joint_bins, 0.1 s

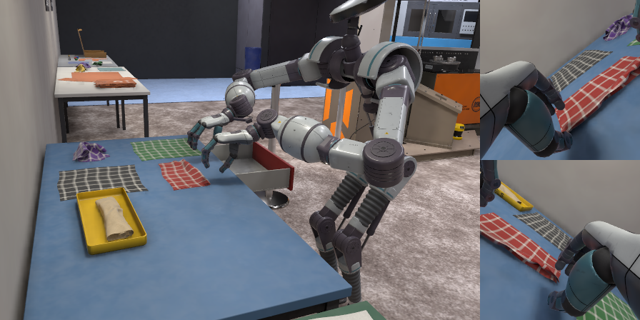R joints 87 55 -82 125 8 -65 77, 712 -141 916, 41 2 -91, 90 14 41, 41, tips 21 27 153, 30 89 155, 6 89 155. L joints 78 46 -70 122 8 -70 68, 726 85 917, 40 -3 -91, -90 15 -40, 42, tips 21 -27 153, 30 -89 155, 6 -90 154. Torso joints 453. Base. Camera 1196 1431 1433, -37 -87 -33, -93 38 4

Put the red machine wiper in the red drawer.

135 130 123 125 139 141 117 130 128 125 128 128 131 128 128 131 128 133 131 126 124 141 143 115 132 128 131 128 128 125 128 128 125 128 128 128 128 128
